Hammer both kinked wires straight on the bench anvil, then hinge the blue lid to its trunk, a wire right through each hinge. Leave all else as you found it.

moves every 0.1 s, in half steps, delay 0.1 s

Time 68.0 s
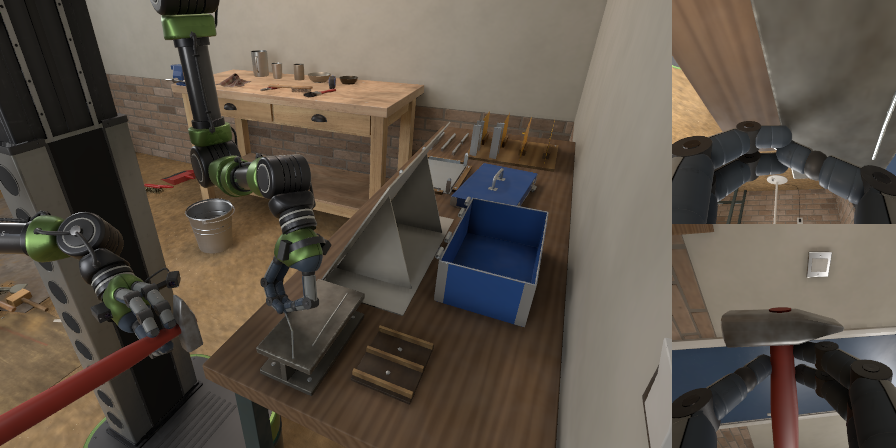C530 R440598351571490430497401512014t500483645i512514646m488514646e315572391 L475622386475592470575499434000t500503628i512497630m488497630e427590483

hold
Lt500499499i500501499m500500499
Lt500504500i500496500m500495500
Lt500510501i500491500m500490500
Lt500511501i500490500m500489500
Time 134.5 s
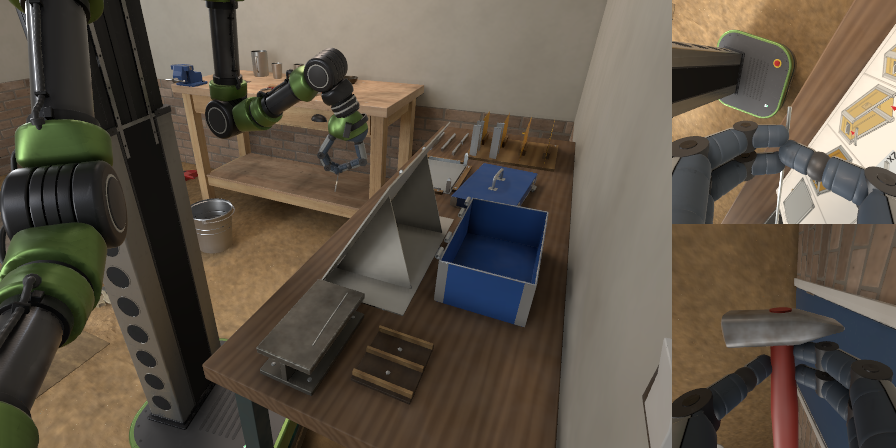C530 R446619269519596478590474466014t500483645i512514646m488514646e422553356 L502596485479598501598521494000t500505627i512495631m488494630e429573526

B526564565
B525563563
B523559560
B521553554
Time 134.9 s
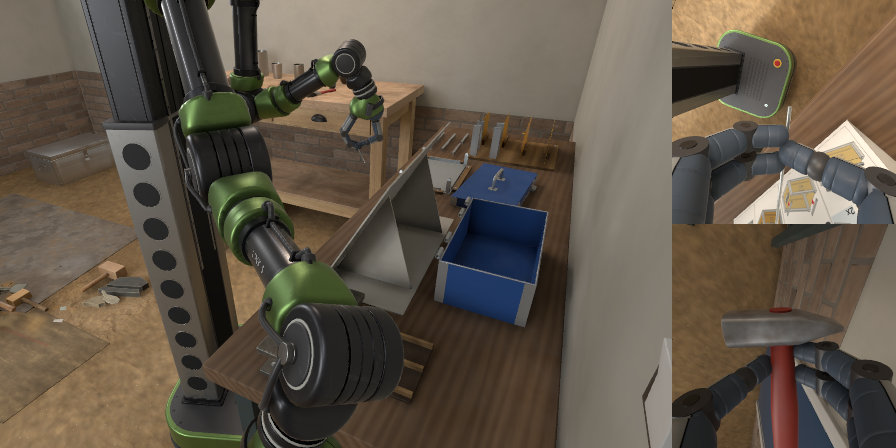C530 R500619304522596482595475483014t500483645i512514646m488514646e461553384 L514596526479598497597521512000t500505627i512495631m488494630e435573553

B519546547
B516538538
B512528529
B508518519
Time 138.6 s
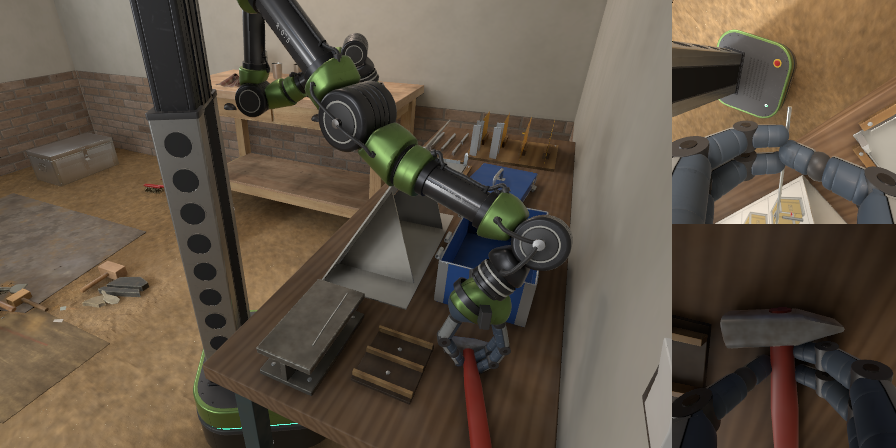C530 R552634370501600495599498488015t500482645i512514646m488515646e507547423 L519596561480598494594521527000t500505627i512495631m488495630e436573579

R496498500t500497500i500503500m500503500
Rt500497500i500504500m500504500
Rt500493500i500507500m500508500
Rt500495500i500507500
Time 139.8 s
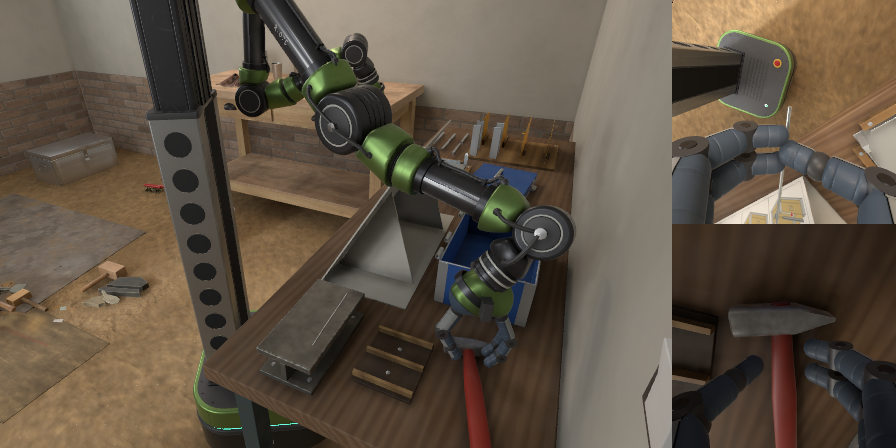C530 R552629369502600495599498488034t500474645i512525646m488525646e505549424 L519596561480598494594521527000t500505627i512495631m488495630e436573578

hold
R496496502
hold
hold
R496490502e502490499 L499490503e502492499
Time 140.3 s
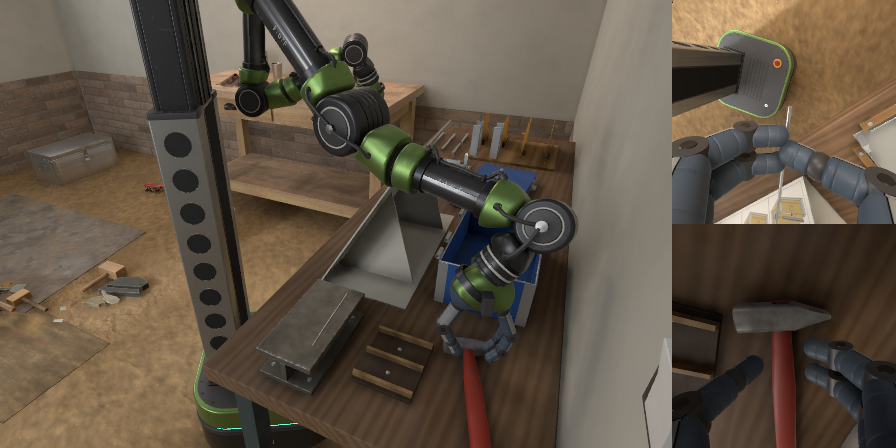C530 R552627369502600495599498488034t500474645i512525646m488525646e505549424 L519596561480598494594521527000t500505627i512495631m488495630e436573578

R496474502e502474499 L498474501e502476499
R497454504e500458500 L498454501e504458498
R498434501e500446500 L496438502e506446499
R497428504e500442500 L496432502e506442499
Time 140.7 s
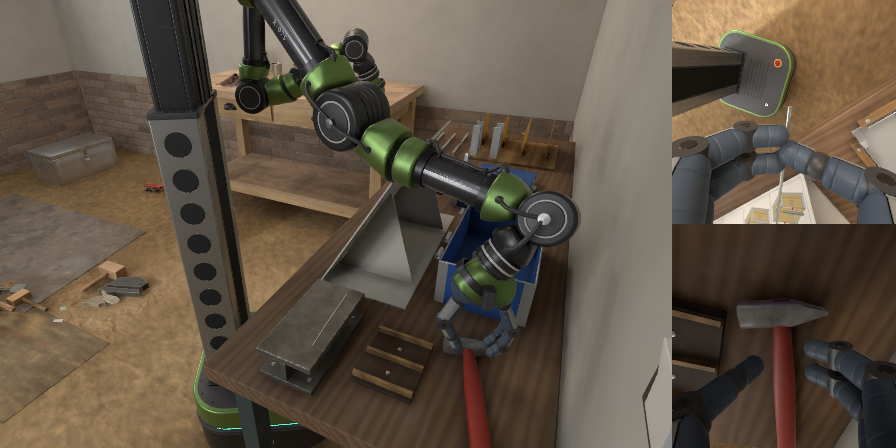C530 R552623369501600495599498487034t500474645i512525646m488525646e505547424 L519592561480598494594521527000t500505627i512495631m488495630e437571578

R497428504e500440500 L497432504e506442499
R497434504e502438499 L497436504e504442500
R498438501e504438498 L499440503e502440499
R498448501e504434495 L498450501e498440501
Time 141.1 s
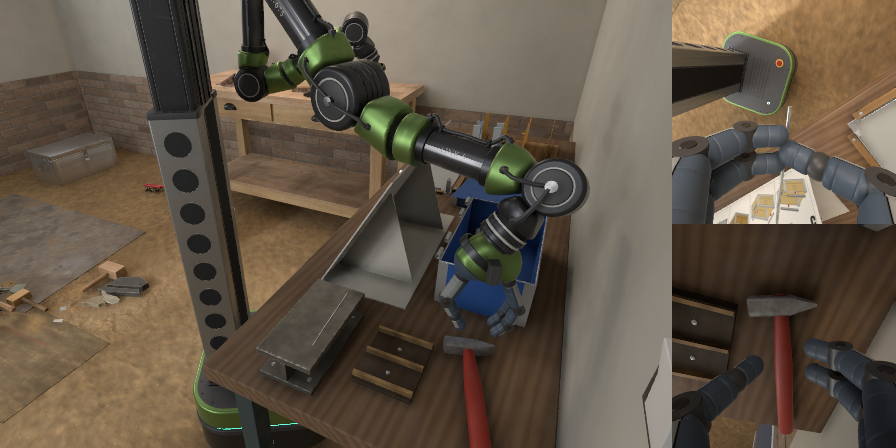C530 R552612370502600495599498488034t500474645i512525646m488525646e504538425 L519581561480598494594521527000t500505627i512495631m488495630e437562578

R498464501e506444494 L498464501e496450500
L496482502
hold
hold
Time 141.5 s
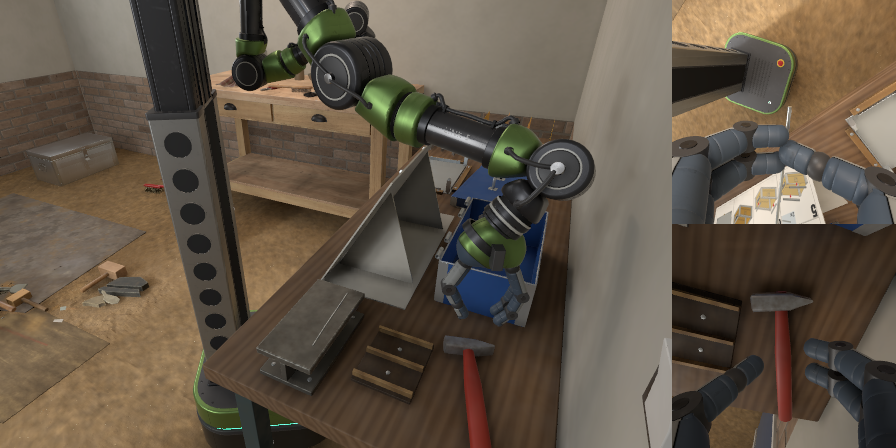C530 R552607369501600495599498488034t500474645i512525646m488525646e505530424 L519576561480598494594521527000t500505627i512495631m488495630e437553578

hold
R536484517484508479500
R571472539468514461500
R597460575459520445500
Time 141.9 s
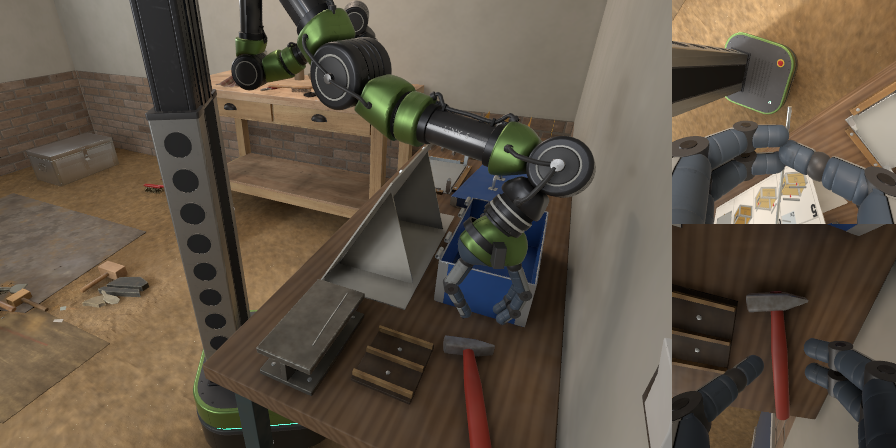C530 R555607370506599491599493486034t500474645i512525646m488525646e504530425 L519576561480598494594521527000t500505627i512495631m488495630e436553578

R604452605462520441500
R598452631472518444500
R589458648482516450500
R578466658492514459500
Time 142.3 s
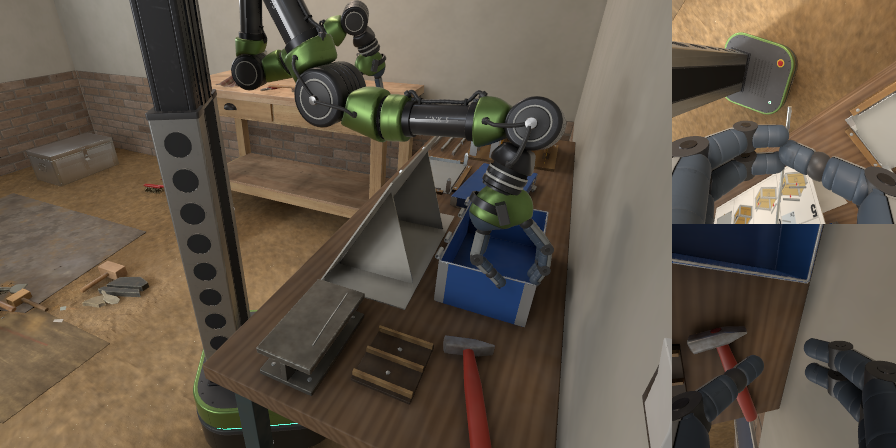C530 R571600385532590471590462481034t500474645i512525646m488525646e496541440 L519576561480598494594521527000t500505627i512495631m488495630e436553578

R570472664497512465500
R560474667502508470500
R555478670506506474500
R548480674509506479500
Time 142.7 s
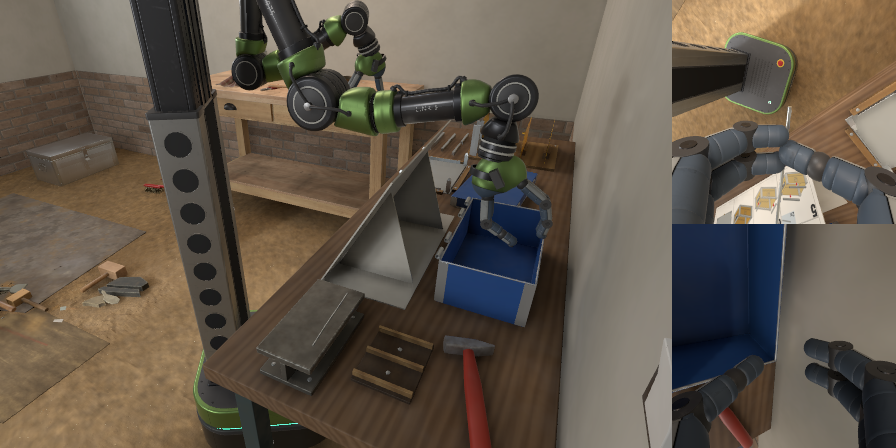C530 R583596410546582466580445476034t500474645i512525646m488525646e490546452 L519576561480598494594521527000t500505627i512495631m488495630e436553578

R545482676513506482500
R540482676515506485500
R536482676517504489500
R531482676516504491500
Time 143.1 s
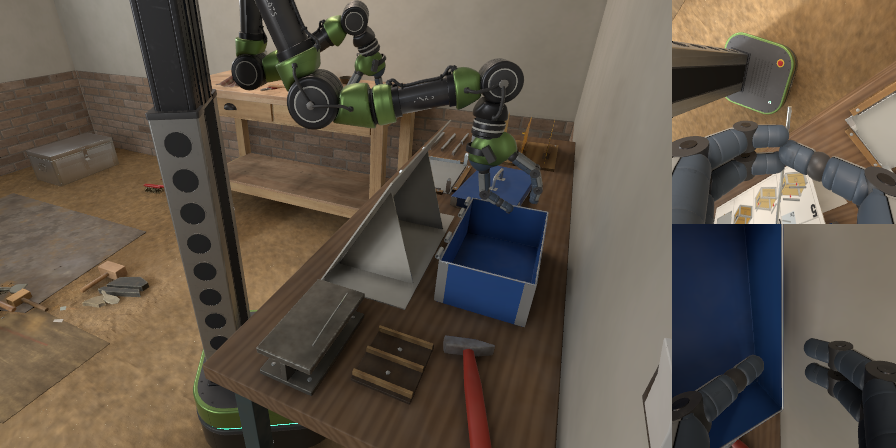C530 R590593437552579469574440470034t500474645i512525646m488525646e489548460 L519576561480598494594521527000t500505627i512495631m488495630e436553578

R528482678518506495500
R523480678517508498500
R520478680519508501500
R514474679520510503500
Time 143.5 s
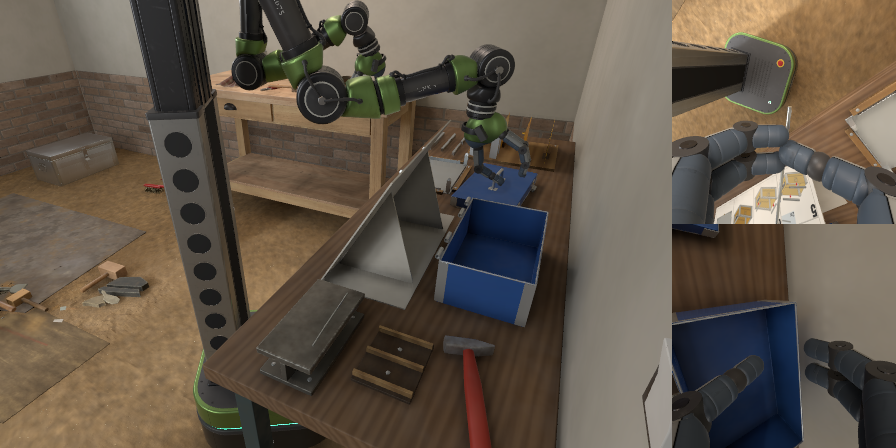C530 R595590464553580474571440462034t500474645i512525646m488525646e491547466 L519576561480598494594521527000t500505627i512495631m488495630e436553578

R512472678519512506500
R509466677519514510500
R507464669517516511500
R501470624513512511500
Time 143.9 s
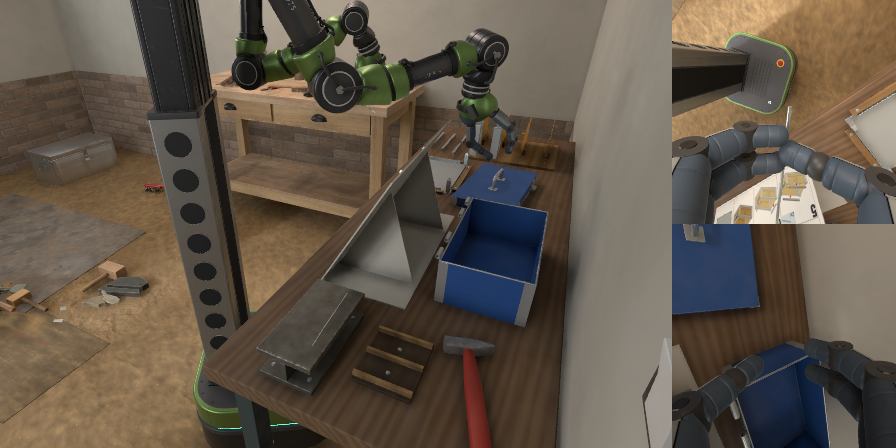C530 R597586492549584478570447452034t500474645i512525646m488525646e497544474 L519576561480598494594521527000t500505627i512495631m488495630e436553579

R498482572
hold
R498496508
R497498499502500499500
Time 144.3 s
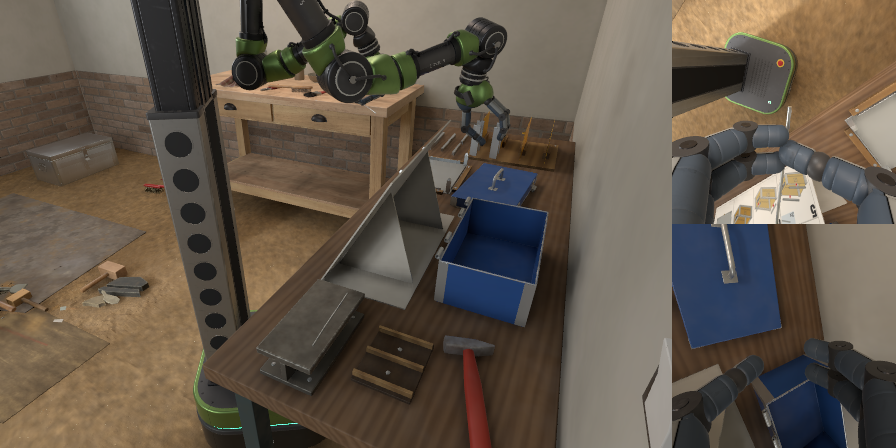C530 R597583504545587480570452447034t500474645i512525646m488525646e503540480 L519576562480598494594521526000t500505627i512495631m488495630e436553579

hold
hold
B501501500
B505506500
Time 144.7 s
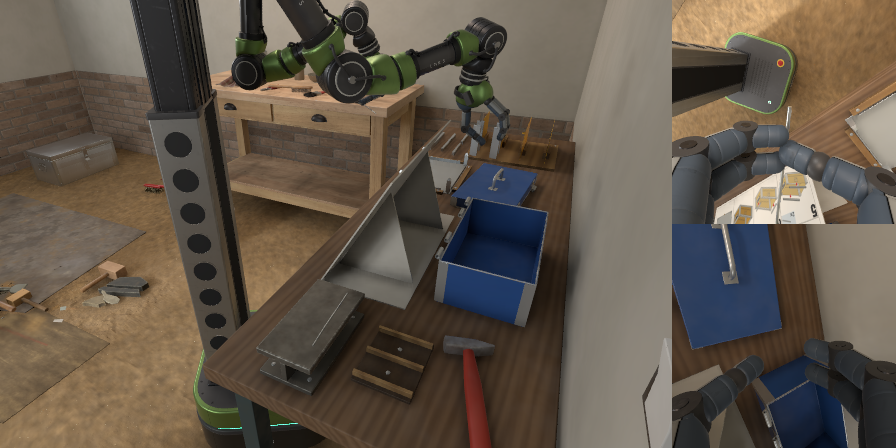C530 R597583504545587480570452447034t500474645i512525646m488525646e503540480 L519576561480598494594521527000t500505627i512495631m488495630e436553579

B512516500
B521528500
B529538501
B535545501
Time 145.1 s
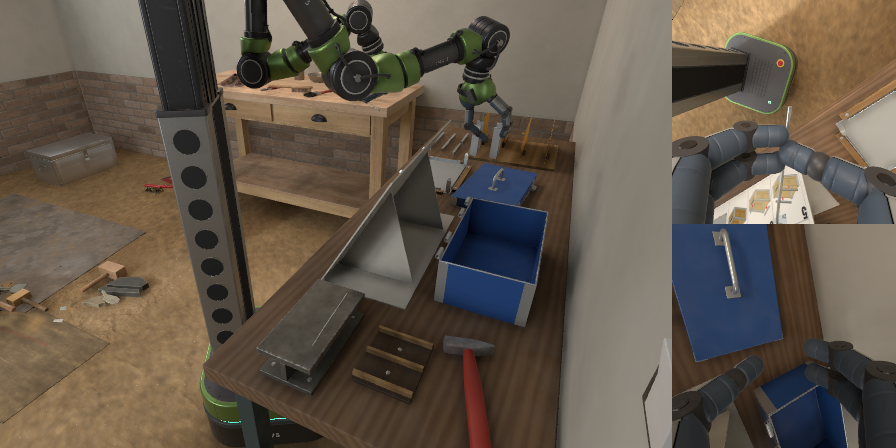C530 R601583511545587481569452446034t500474645i512525646m488525646e507540486 L523575568481598495594520527000t500505627i512495631m488495630e441553585

B538550501
B538551501
R496498497 B536549501
B533543500
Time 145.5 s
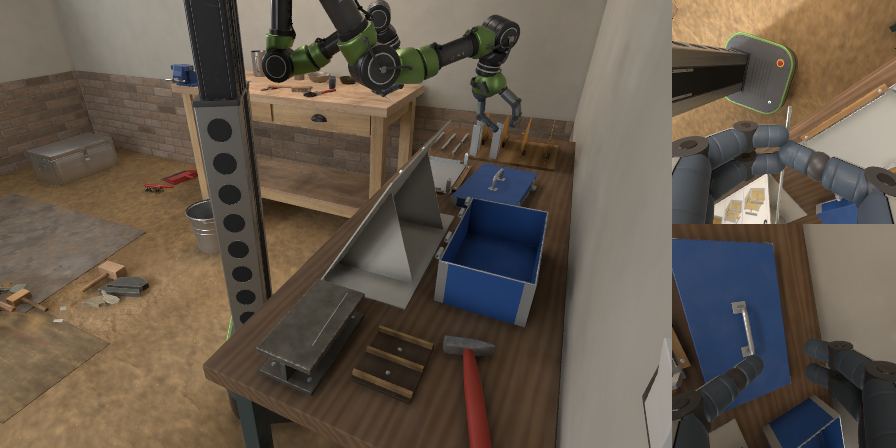C530 R617584536545587480570452447034t500474645i512525646m488525646e521540508 L539576593480598494594521527000t500505627i512495631m488495630e454553606

B527535500
B519525500
B510514501
hold
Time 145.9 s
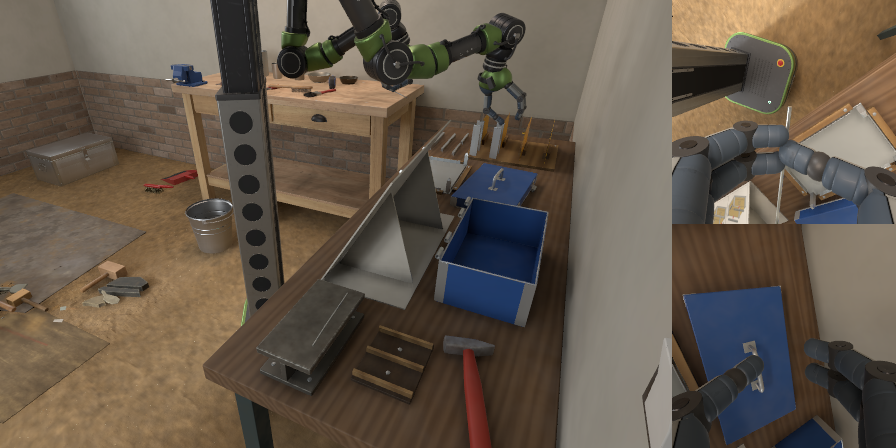C530 R626584550545587480570452447034t500474645i512525646m488525646e531541524 L548576607480598494594521527000t500505627i512495631m488495630e464553622

hold
hold
hold
hold
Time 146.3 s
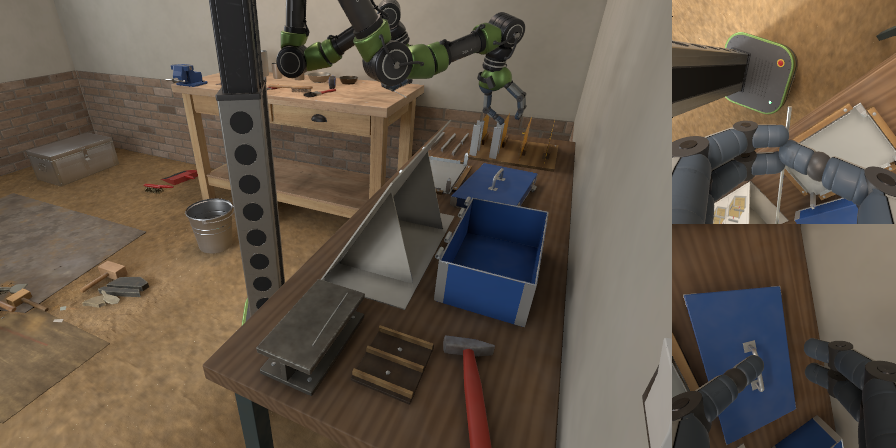C530 R625583549545587481570452447034t500474645i512525646m488525646e531540525 L547576606480598494594520527000t500505627i512495631m488495630e465553623

hold
hold
hold
hold
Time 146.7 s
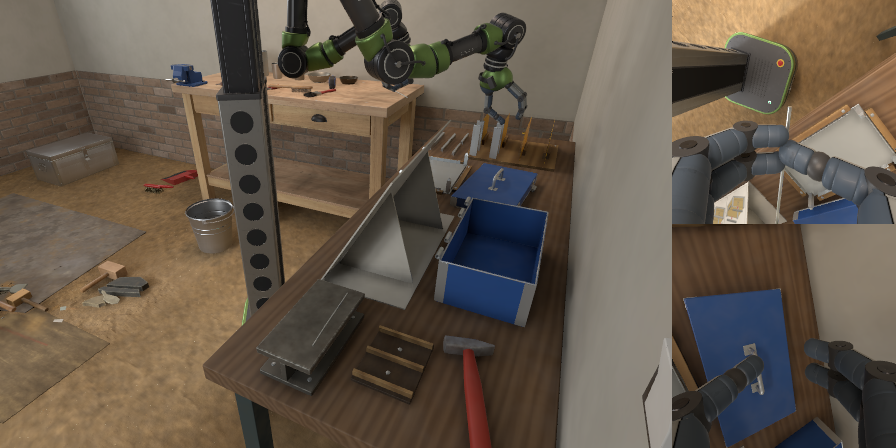C530 R626584550545587480570452447034t500474645i512525646m488525646e532540525 L548576607480598494594521527000t500505627i512495631m488495630e465553623

hold
hold
hold
hold
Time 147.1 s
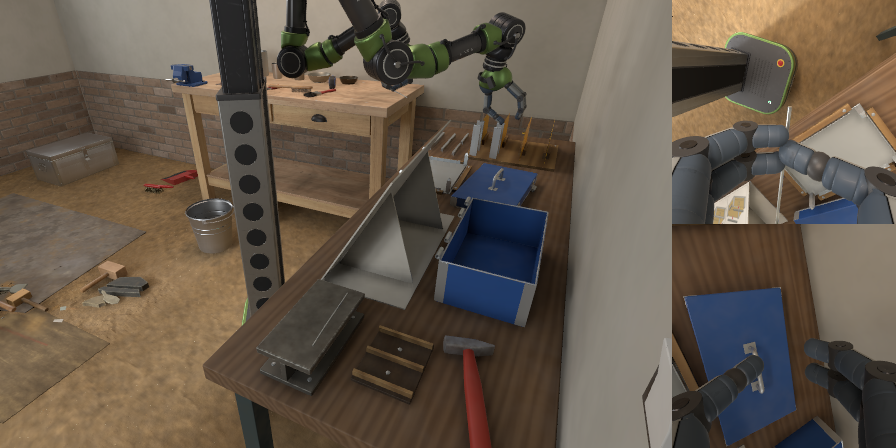C530 R626583550545587480570452447034t500474645i512525646m488525646e532540525 L547576606480598494594521527000t500505627i512495631m488495630e465553623

R489534476503500510500
R478568451503500519500
R470598428505500527500
R466610420507500530500
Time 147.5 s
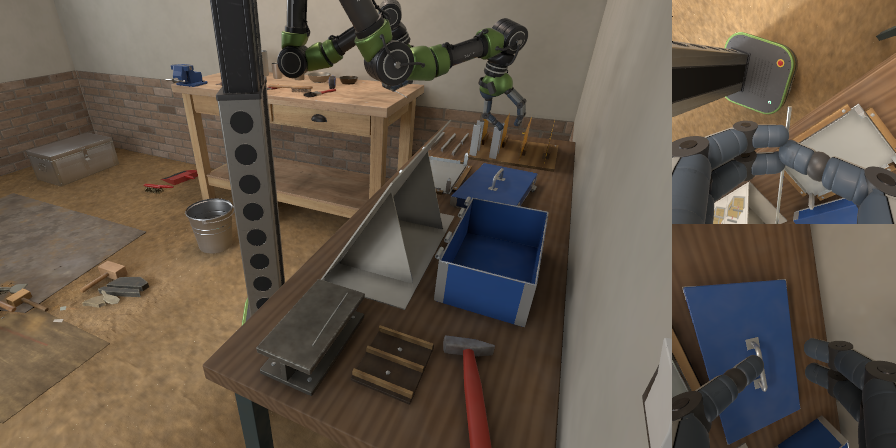C530 R624589546540590481572456447034t500474645i512525646m488525646e532541524 L547576607480598494594521527000t500505627i512495631m488495630e465553623

R470618423508500532500
R472616431507500530500
R479586452505500522500
R486550474
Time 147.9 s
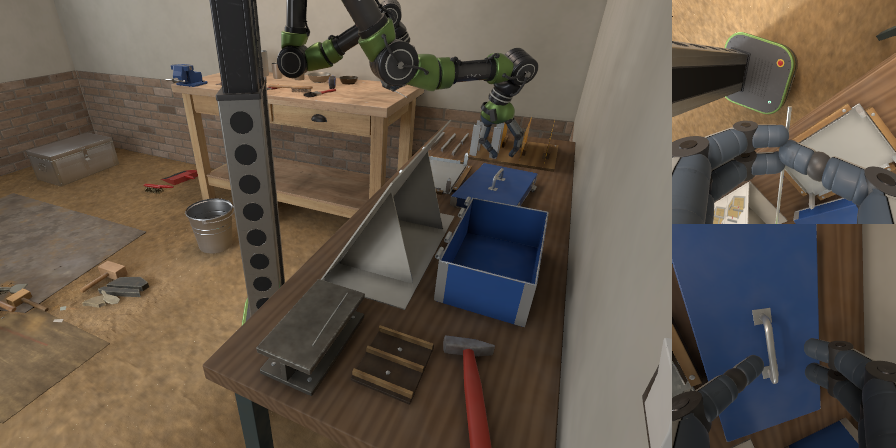C530 R620607534525596485578471445034t500474645i512525646m488525646e534540519 L547576606480598494594521527000t500505627i512495631m488495630e465553623

hold
hold
hold
hold
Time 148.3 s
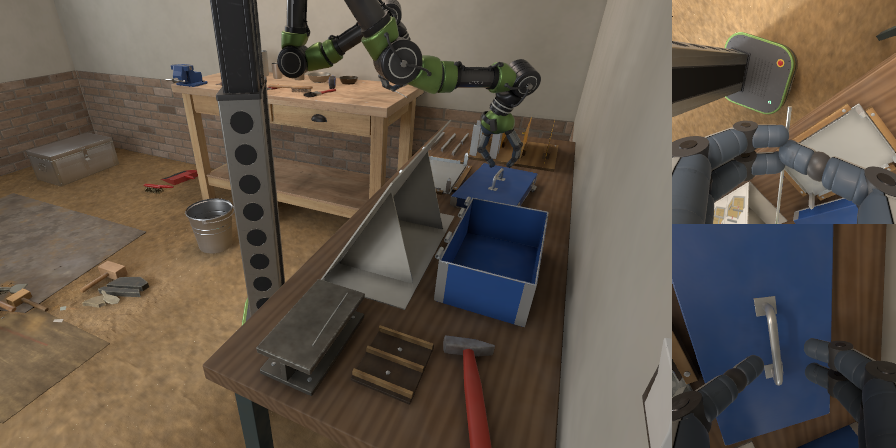C530 R619612532521597485579474445034t500474645i512525646m488525646e536539518 L547576606480598494594521527000t500505627i512495631m488495630e465553623

hold
hold
R499514498
R499530498498500501500
R498538496
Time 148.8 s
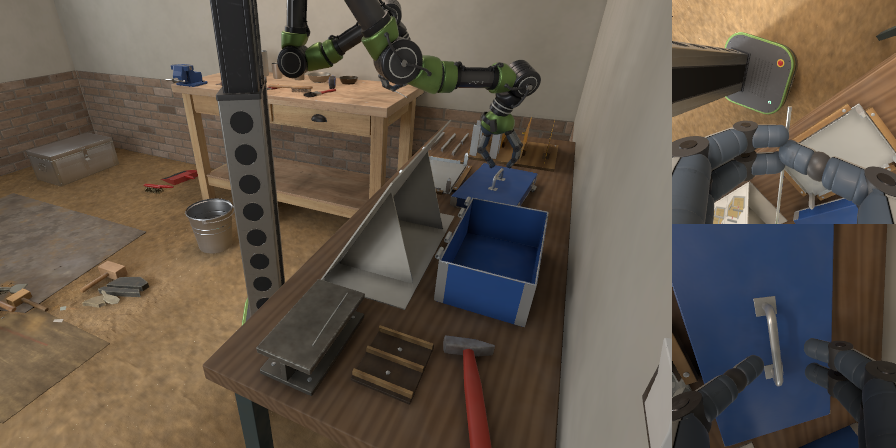C530 R619613532522597485579474445034t500474645i512525646m488525646e536539518 L547576606480598494594521527000t500505627i512495631m488495630e465553623

R497534499
R497526499
R497518499
R497510499
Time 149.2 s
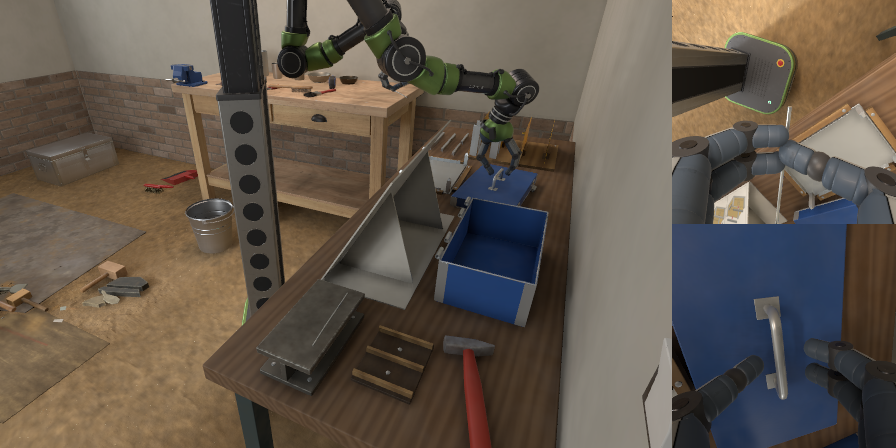C530 R619618532521597485580474445034t500474645i512525646m488525646e538537518 L547576606480598494594521527000t500505627i512495631m488495630e465553623

hold
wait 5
R496498500
hold
hold
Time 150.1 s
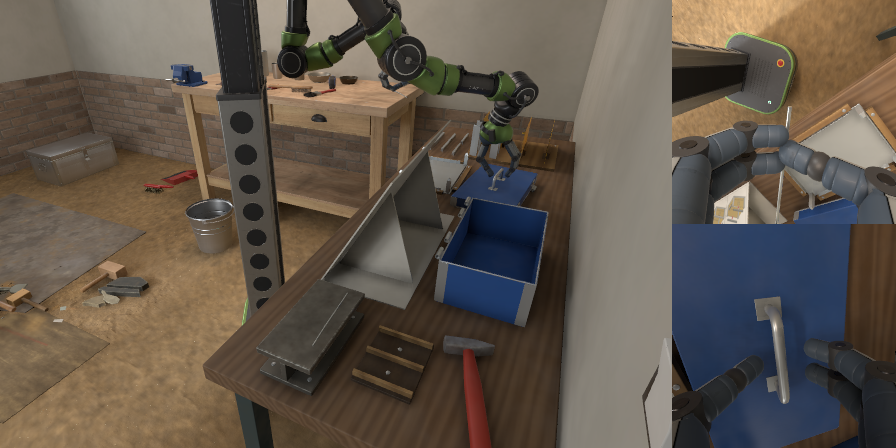C530 R619619532521597485580474445034t500474645i512525646m488525646e538537518 L547576606480598494594521527000t500505627i512495631m488495630e465553623

R497498499
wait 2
Rt500505500i500496500m500495500
hold
Ri500496500
Rt500505500i500496500m500495500
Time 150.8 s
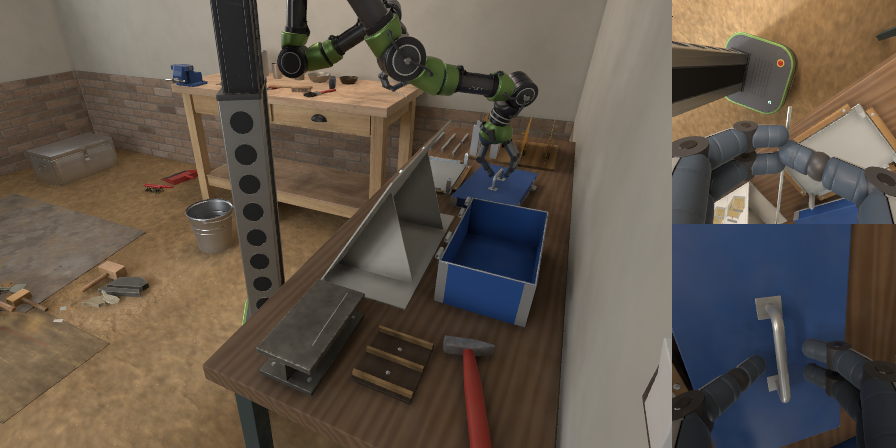C530 R619619532521597485580474445028t500477645i512523646m488522646e538537518 L547576606480598494594521527000t500505627i512495631m488495630e465553623

Rt500505500i500496500m500496500
Ri500496500m500495500
Rt500505500i500496500m500495500
Rt500505500i500496500m500495500
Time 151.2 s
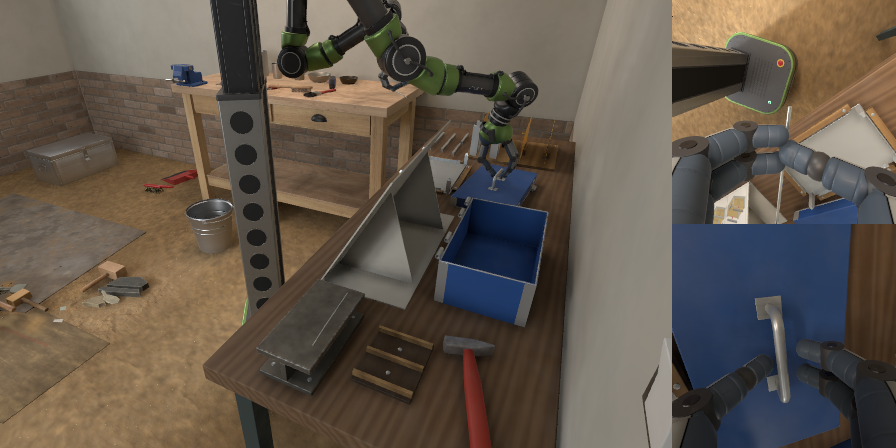C530 R619619532521597485580474445018t500483645i512518646m488517646e538537518 L547576606480598494594521527000t500505627i512495631m488495630e465553623

Ri500496500m500495500
Ri500496500m500495500
Rt500499500i500496500m500495500
Ri500496500m500495500
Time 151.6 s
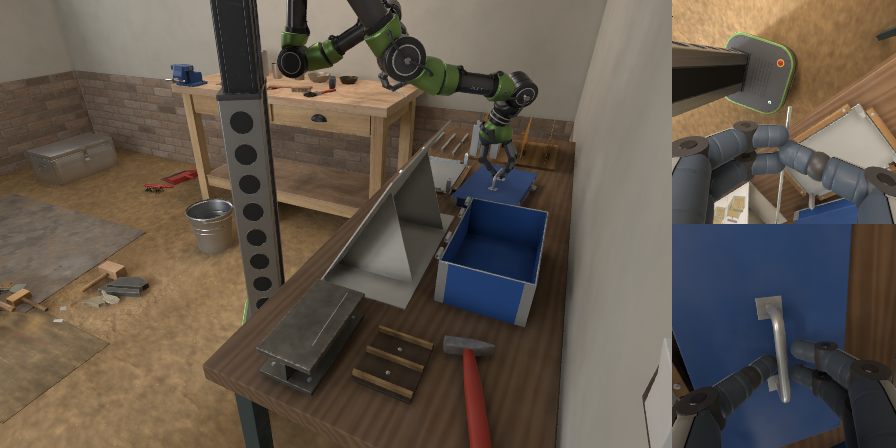C530 R618619532521597485580474445009t500486646i512514646m488511647e538537518 L547576606480598494594521527000t500505627i512495631m488495630e465553623

Ri500496500m500500499
Ri500496501m500501500
Ri500496500
Rt500501500i500499500
Rt500508497i500494497m500494498
Rt500516493i500488494m500488495
Rt500521489i500484491m500484492
Rt500519490i500484492
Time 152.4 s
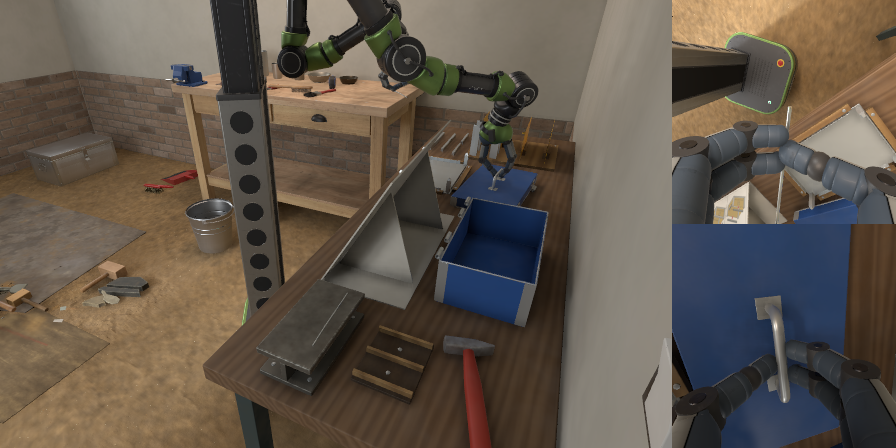C530 R619619532521597485580474445005t500487645i512509647m488509646e538537518 L547576606480598494594521527000t500505627i512495631m488495630e465553623

Ri500484492m500485493
Rt500518491
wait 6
R497488499
R497478499
R497462499
R499450503501496497500
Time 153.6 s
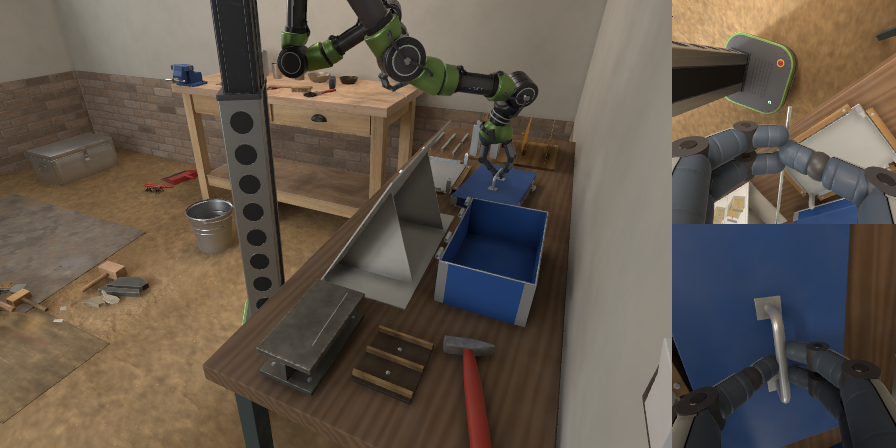C530 R618619532521597485580474445003t500488644i512508646m488508646e538537518 L547576606480598494594521527000t500505627i512495631m488495630e465553623

R509440513505476493500
R520436525507452487500
R529432537508430485500
R530432543505418484500
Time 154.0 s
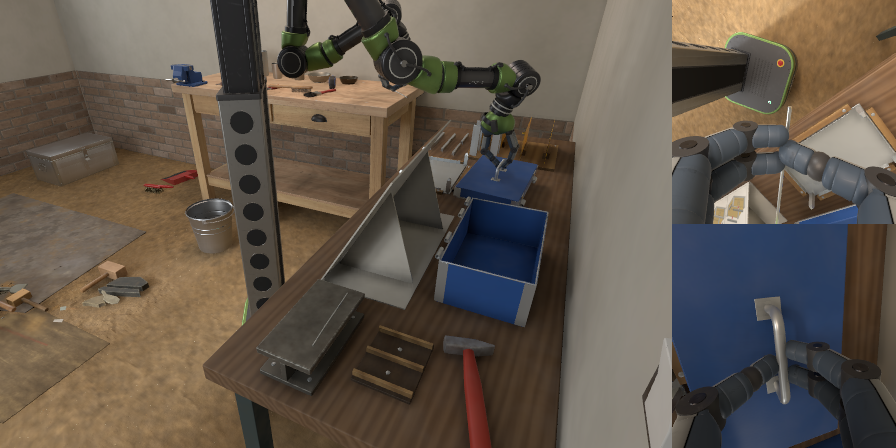C530 R620611533525596489584473452003t500488644i512508646m488508646e536539518 L547576606480598494594521527000t500505627i512495631m488495630e465553623

R524442540501414486500
R515456533499412489500
R510470522498412492500
R506478515497412495500
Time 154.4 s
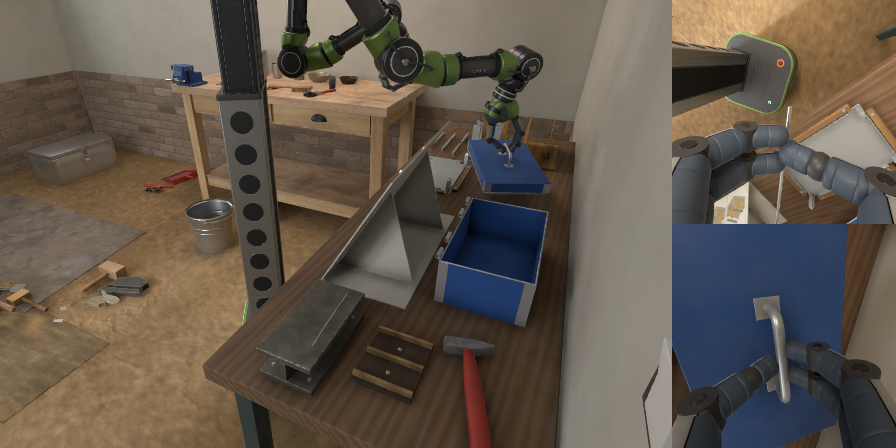C530 R625602540534594504594466492003t500488644i512508646m488508646e537538520 L547576606480598494594521527000t500505627i512495631m488495630e465553623

R503482510495410496500
R500486509495410496500
R499486507496410497500
R499486507496410497500
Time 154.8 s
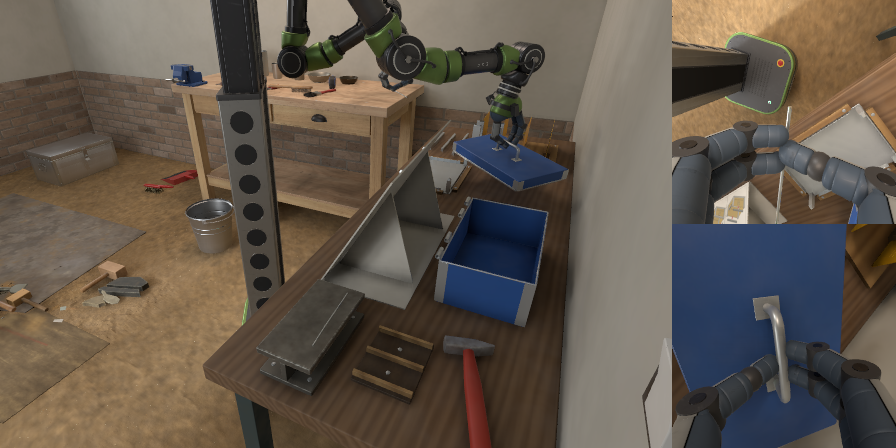C530 R626600542532593518586464536003t500488644i512508646m488508646e538537521 L547576606480598494594521527000t500505627i512495631m488495630e465553623

R499484507495410496500m500484492
R498482505495410496500
R497482506495412496500
R497480506495412496500
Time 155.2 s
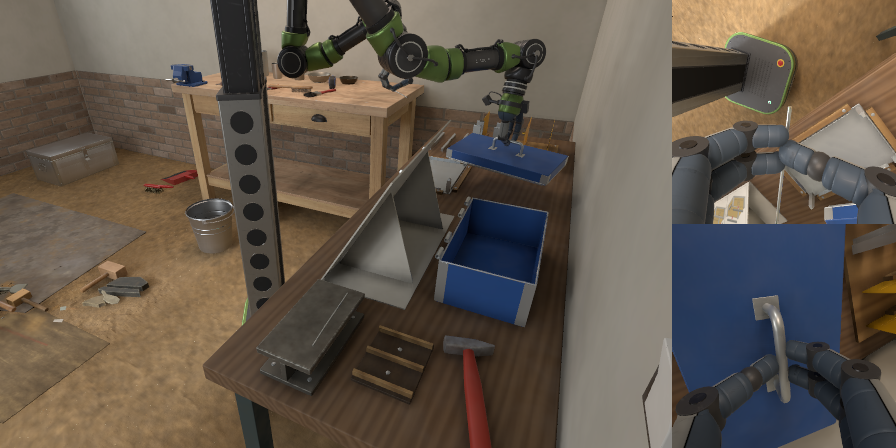C530 R626598544522593529559464572003t500488644i512508646m488508646e539536522 L547576606480598494594521527000t500505627i512495631m488495630e465553623

R498480508495412496500
R498478508497410495500
R499476510497410495500
R497472511497410495500
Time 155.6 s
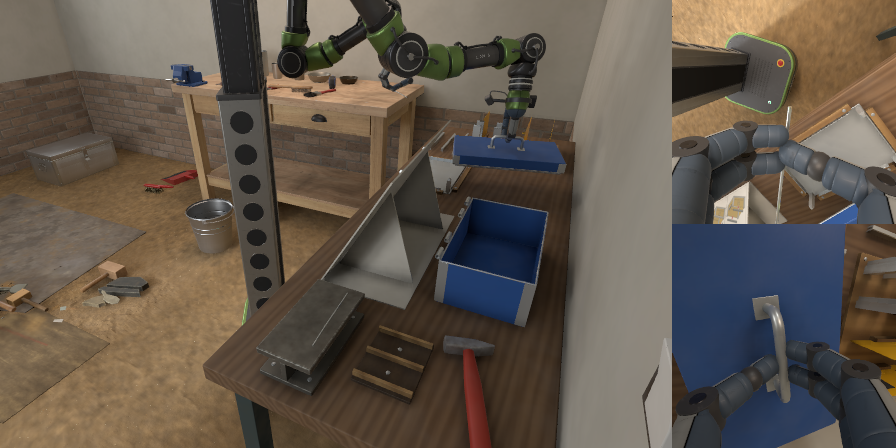C530 R626596545508593535519464592003t500488644i512508646m488508646e540536523 L547576606480598494594521527000t500505627i512495631m488495630e465553623

R498470513497410495500
R496468514497410495500
R497466515498410496500
R498462517498412496500
